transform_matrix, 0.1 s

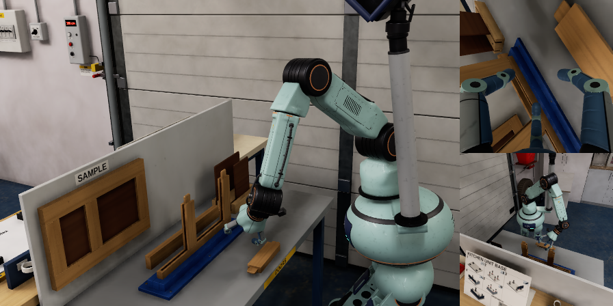R 383 178 97, 36 -62 -70, 16 78 -60, 78, tips 0 -47 146, 40 24 146, -41 24 147. Base. Camera 135 1544 839, 19 -92 -33, -98 -19 -4
matrix: -0.920 0.164 0.357 0.383 -0.100 0.781 -0.616 0.178 -0.379 -0.603 -0.702 0.097; gripper: 0.078; thumb: 0.000 -0.047 0.146; index: 0.040 0.024 0.146; middle: -0.041 0.024 0.147
base: 0.000 0.000 0.000

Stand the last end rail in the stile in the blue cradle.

matrix: -0.909 0.280 0.309 0.381 0.053 0.812 -0.582 0.185 -0.413 -0.512 -0.753 0.095; index: 0.041 0.024 0.146
